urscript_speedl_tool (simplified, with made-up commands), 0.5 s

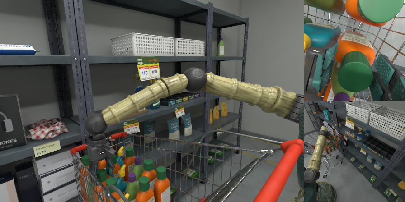R -228 450 642, 0 100 0, -75 0 -66, 60. Base. Camera 709, -1 21 98, 100 4 0

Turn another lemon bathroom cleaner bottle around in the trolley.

speedl(in_tool([-0.015, -0.019, -0.140, 0.00, 0.00, 0.02]), a=5)
rq_move(119)
set_base([0.000, 0.000, 0.000])
